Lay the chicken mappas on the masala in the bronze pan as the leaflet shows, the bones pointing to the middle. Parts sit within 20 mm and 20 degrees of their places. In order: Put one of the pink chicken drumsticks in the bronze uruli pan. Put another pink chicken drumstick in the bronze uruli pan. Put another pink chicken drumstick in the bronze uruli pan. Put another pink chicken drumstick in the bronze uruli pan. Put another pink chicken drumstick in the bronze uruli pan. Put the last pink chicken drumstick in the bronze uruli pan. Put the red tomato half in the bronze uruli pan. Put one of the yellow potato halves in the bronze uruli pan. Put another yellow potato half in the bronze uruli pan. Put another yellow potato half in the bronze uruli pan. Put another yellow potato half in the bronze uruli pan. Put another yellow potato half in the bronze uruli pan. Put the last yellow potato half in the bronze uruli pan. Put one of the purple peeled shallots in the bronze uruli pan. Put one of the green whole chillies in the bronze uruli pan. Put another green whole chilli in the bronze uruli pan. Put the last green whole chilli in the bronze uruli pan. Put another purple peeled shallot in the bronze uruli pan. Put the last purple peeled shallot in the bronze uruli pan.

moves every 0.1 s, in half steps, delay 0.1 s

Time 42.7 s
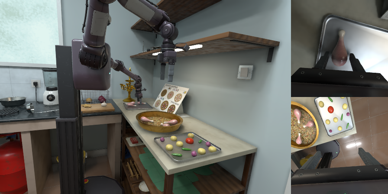C511 R526515425500600500516500401110e462435383 L490602660514599506541500409060e431496611

hold
L500496498500500500500
hold
L498498498500500500497
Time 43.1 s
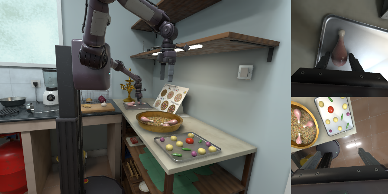C511 R525515425500600500516500401110e462435383 L490602660514599506541500409056e431496611

hold
L497498497500500500497
hold
L499496496500500500497
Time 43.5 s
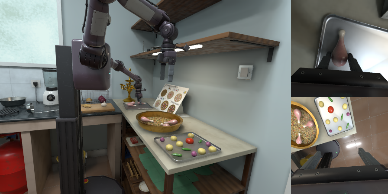C511 R525515425500600500516500401110e462435383 L490602660514599506541500409050e431496611

hold
L500496498500500500497
hold
L498498498500500500497
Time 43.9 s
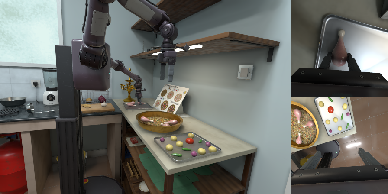C511 R525515425500600500516500401110e462435383 L490602660513599506541500409044e432496611

hold
L498496498
L498484498
L498470498502500500497
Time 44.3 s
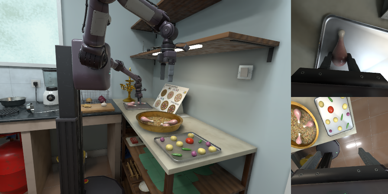C511 R525515425500600500516500401110e462435383 L490602660513599506541500409041e432496611

L499454496502500500496
L499446496500500500508
L497462497
L498486498
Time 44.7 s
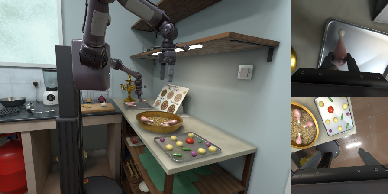C511 R525515425500600500516500401110e462435383 L490592660514599506541500409040e428493612

hold
L500498498
hold
hold
